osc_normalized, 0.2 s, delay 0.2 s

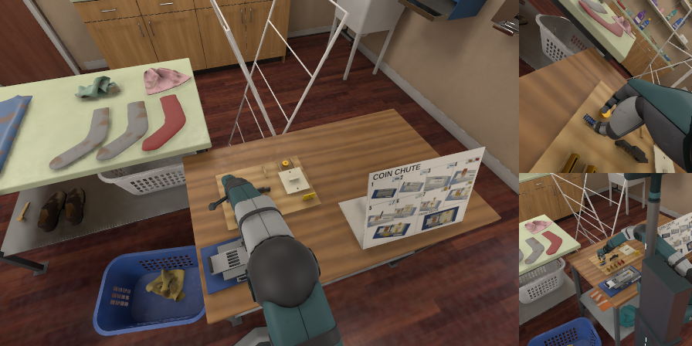R -125 688 57, -1 -1 -100, -22 97 0, 10, tips 15 29 124, 16 65 124, 6 43 74. Base. Head 85 55. Camera -54 246 825, 5 57 -82, 100 -9 0

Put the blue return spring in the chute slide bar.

[0.000, 0.002, -0.048, 0.000, 0.000, 0.000, 0.94, -0.003, -0.049, 0.020, -0.008, 0.042, 0.019, 0.000, 0.000, 0.007, 0.000, 0.000, 0.000, 0.000, 0.000]
